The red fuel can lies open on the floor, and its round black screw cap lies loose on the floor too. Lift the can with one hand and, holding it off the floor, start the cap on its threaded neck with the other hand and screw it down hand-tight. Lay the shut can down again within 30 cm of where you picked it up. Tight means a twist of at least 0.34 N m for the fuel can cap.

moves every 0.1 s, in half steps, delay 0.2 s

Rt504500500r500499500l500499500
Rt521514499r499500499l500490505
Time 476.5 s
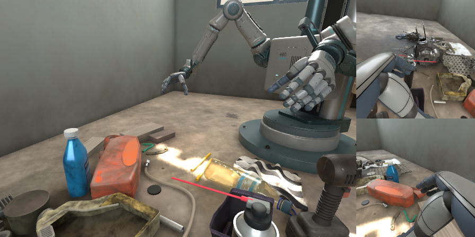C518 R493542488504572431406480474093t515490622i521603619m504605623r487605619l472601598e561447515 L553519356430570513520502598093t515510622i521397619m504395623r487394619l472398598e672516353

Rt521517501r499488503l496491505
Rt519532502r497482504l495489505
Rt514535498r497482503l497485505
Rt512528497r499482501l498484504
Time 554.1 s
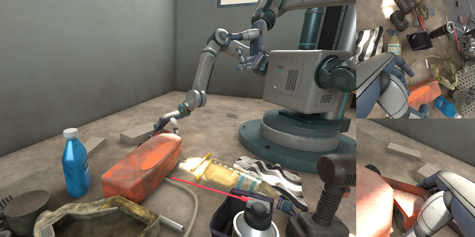C518 R482587449481594472409494540093t515490622i521604619m504605623r488606619l472601598e545484506 L534499390410538480457418538038t515491614i515414615m507463587r491468578l482468570e634467363

R500502500t500506500i500499500m500495500l500497502
Rt500499500m500495500r500497499l500497502
Ri500501500m500495500r500496500l500496502
Rm500495500r500495500
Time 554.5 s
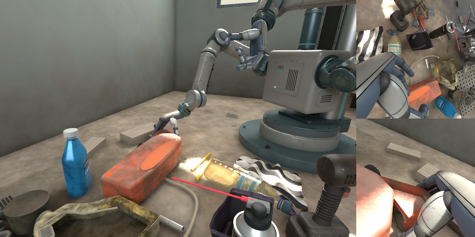C518 R482587449481594472409494540091t515495622i521602620m504601623r488601620l472598600e545484506 L534499390410538480457418538038t515491614i515414615m507463587r491468578l482468570e634467363

Rm500495500r500495500l500496502
Rm500495500r500495500l500496502
Rt500506501i500498501m500499500r499499500l501500500
Rt500515502i500494502m500498500l500501499
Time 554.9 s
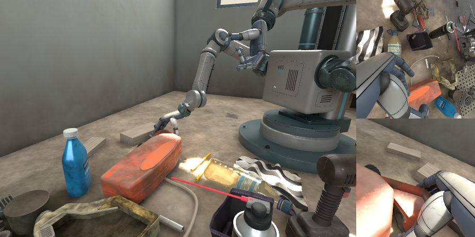C518 R482587449481594472409494540092t515493622i521603619m504596623r488596619l472594602e545484506 L534499390410538480457418538038t515491614i515414615m507463587r491468578l482468570e634467363

Rt500523502i500490503m500496501l500502499
Rm500494500
Rt499518500i499488503m500490500r500498500l500499501
R499496498501500497500
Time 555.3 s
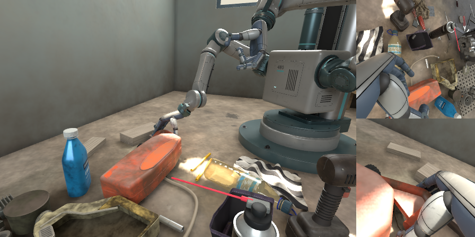C518 R482587449481594472409494540086t516497622i521602620m504595623r487594619l472593602e545484506 L534499390410538480457418538038t515491614i515414615m507463587r491468578l482468570e634467363

R494476492506500495500
R484454486512498492500
R460450487513490491500
R437460494512482492500e487518520
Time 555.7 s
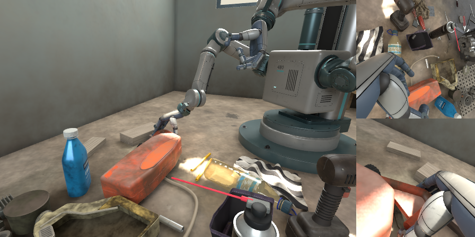C518 R482586448483595474409495540082t515500622i521600620m503594623r487593619l472593603e546483505 L534499390410538480457418538038t515491614i515414615m507463587r491468578l482468570e634467363

R422476496506476495500
R414488498501474497500
R413496496499472498500
R413496492500472500500t503516501m501492500
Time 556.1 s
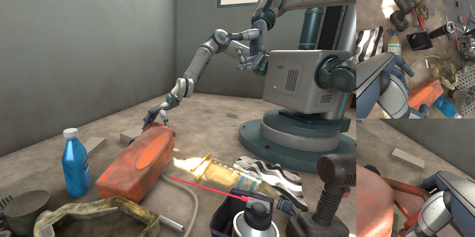C518 R470577447491598480404497529082t514500622i521600620m503594623r487593619l472592603e544485507 L534499390410538480457418538038t515491614i515414615m507463587r491468578l482468570e634467363

R415498486501472502500
R417504486498474501500
R431522492494478501500t499516501i500493502
R446538500488482504500
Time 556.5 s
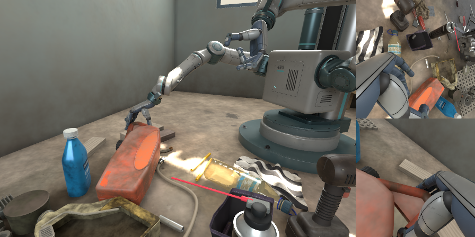C518 R454577445495598479401498512079t516501622i521598621m503593623r487593619l472592603e540500507 L534499390410538480457418538038t515491614i515414615m507463587r491468578l482468570e634467363

R468546507486488503500
R487542511486496503500
R496526506
R499510503496500502500
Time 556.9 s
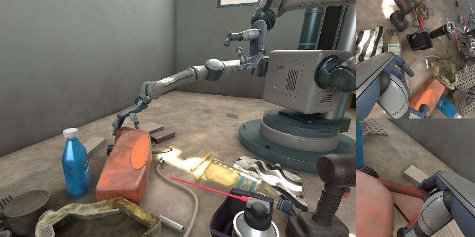C518 R440583444499596471400498496079t516501623i521597621m504592623r487593619l472592603e540520501 L534499390410539480457418538038t515491614i515414615m507463587r491468578l482468570e634467363

hold
hold
hold
hold
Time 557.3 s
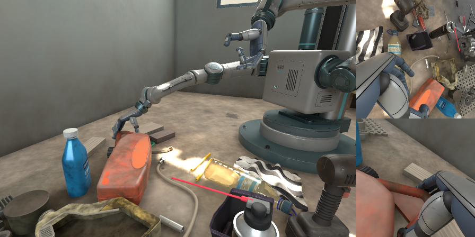C518 R440587445498594467400496496079t515501623i521597621m504592623r487593619l472592603e540522502 L534499390410538480457418538038t515491614i515414615m507463587r491468578l482468570e634467363

R501512502496500502500
R500524504492500502500
R501528506491500500500i499494501
R500520504493498499500
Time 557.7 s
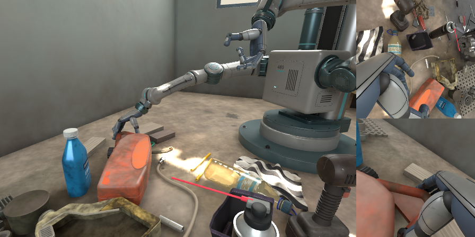C518 R440589445497594465400496497079t515501623i521597621m504592623r487593619l472592603e540522503 L534499390410538480457418538038t515491614i515414615m507463587r491468578l482468570e634467363

R500516504494498501500
R502516504496500502500
R501512502t497515500
hold
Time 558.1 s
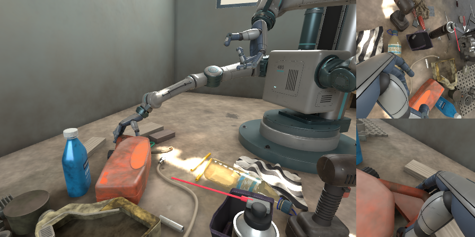C518 R440592446498592460400496496078t517501623i520597621m503593623r487593619l472592603e541526503 L534499390410538480457418538038t515491614i515414615m507463587r491468578l482468570e634467363

Rt495515500i500495501m502492500
hold
R500500500500500500500t494514500
hold
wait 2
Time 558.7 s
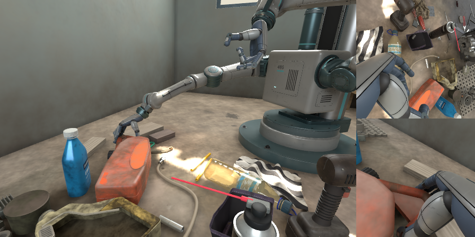C518 R440593446497591459400496497078t517502623i521597621m504593623r487593619l472592603e541526504 L534499390410538480457418538038t515491614i515414615m507463587r491468578l482468570e634467363

R500500500500500500500
hold
hold
hold
Rt495513500i500496501
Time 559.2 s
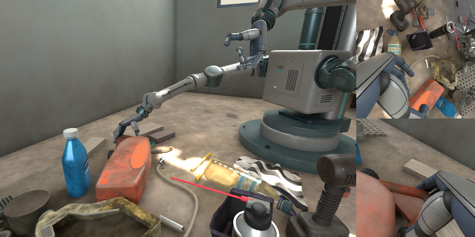C518 R440593446498591459400497498078t515502623i521597621m504593623r487593619l472592603e541526504 L534499390410538480457418538038t515491614i515414615m507463587r491468578l482468570e634467363

Rt498506500i500498500m501496500
Rt500499500i500501500m500501500
Rt500497500i500502499m500502500r500503500l500502499
Rt500496500i500504499m500504500r500505500l500504498
Rt499490500i500505498m500510500r500512500l500508496
Rt499489500m500510500l500508496
Rt499493499m500506499
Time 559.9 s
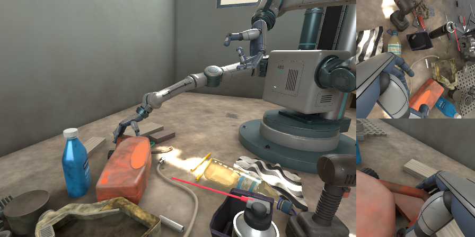C518 R440593446498591459400496498084t516499623i521600620m504596623r487595620l472594602e541526504 L534499390410538480457418538038t515491614i515414615m507463587r491468578l482468570e634467363

Rm500502500
R502504499
R504508498501498502500
R504508498
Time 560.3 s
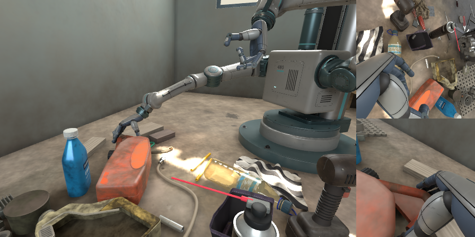C518 R440593446497591459400496498093t515490622i521604619m504605623r487605619l472601598e541526504 L534499390410538480457418538038t515491614i515414615m507463587r491468578l482468570e634467363

R503504501
R503490505
R502472513i500499500
R504446521498498501500
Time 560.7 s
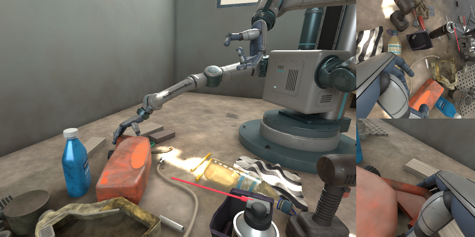C518 R441594446497591460400495497093t515490622i521604619m504606623r487605619l472602598e541526504 L534499390410538480457418538038t515491614i515414615m507463587r491468578l482468570e634467363

R508426530500498500500
R528416520505496502500
R553422503511492504500e508392547
R574436488514488506500
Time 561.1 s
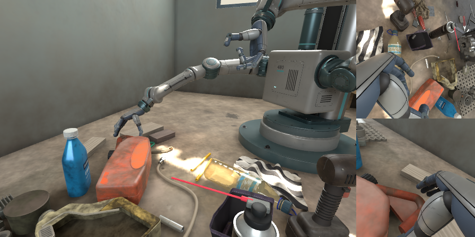C518 R442584450497591459400495496093t515490622i521603619m503605623r487605619l472602598e538514514 L534499390410538480457418538038t515491614i515414615m507463587r491468578l482468570e634467363

R587450477517486507500
R597460470517484507500e532402493
R598474467520484508500e533420486
R598494464520484508500e529440481
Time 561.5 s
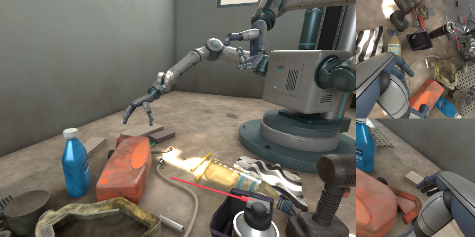C518 R453571450495594467401491490093t515490622i521603619m503605623r487605619l472602598e542490520 L534499390410538480457418538038t515491614i515414615m507463587r491468578l482468570e634467363

R596514463519486506500e521462479
R594532464517488507500e511482477
R591540463515488508500
R587540463514488506500
